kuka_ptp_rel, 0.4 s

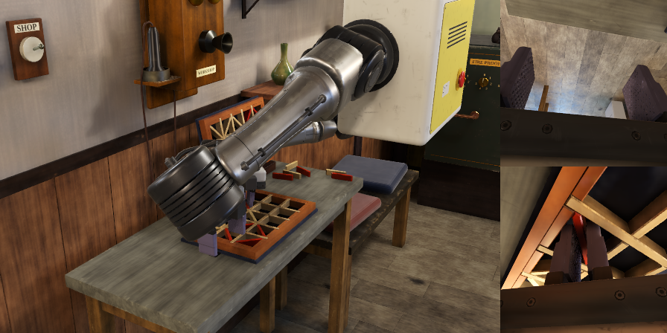R joints 38 24 -70 95 43 -86 108, 441 -75 30, 4 4 -100, -70 -71 -6, 11. L joints 20 72 -58 140 51 -82 66, 260 300 139, 0 -1 -100, 1 -100 1, 94. Torso joints 347. Camera -315 1119 668, 49 -80 -35, -85 -53 -1

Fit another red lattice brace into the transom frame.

R: PTP_REL {A1 1.37, A2 1.61, A3 1.03, A4 3.58, A5 2.14, A6 -3.07, A7 -1.02}
L: PTP_REL {A1 0.01, A2 -0.08, A3 -0.02, A4 -0.03, A5 -0.04, A6 -0.03, A7 0.02}
